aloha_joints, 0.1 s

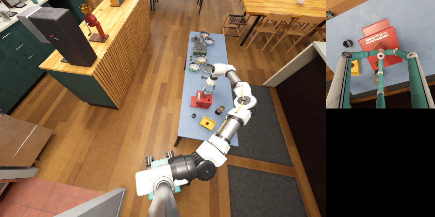R joints -59 126 32 54 -56 75 -120, 598 -555 195, 0 0 -100, 29 -96 0, 20, tips 0 -16 199, 14 8 199, -14 8 199. Torso joints 380. Base. Camera 60 -26 1086, 46 -9 -89, -21 -98 -1
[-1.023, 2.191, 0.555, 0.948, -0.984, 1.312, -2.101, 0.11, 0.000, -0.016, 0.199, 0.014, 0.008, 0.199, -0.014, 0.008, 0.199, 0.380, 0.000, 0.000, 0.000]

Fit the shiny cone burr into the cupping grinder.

[-1.018, 2.202, 0.514, 0.955, -0.952, 1.286, -2.107, 0.03, 0.000, -0.009, 0.197, 0.003, 0.003, 0.196, -0.003, 0.002, 0.196, 0.380, 0.000, 0.000, 0.000]
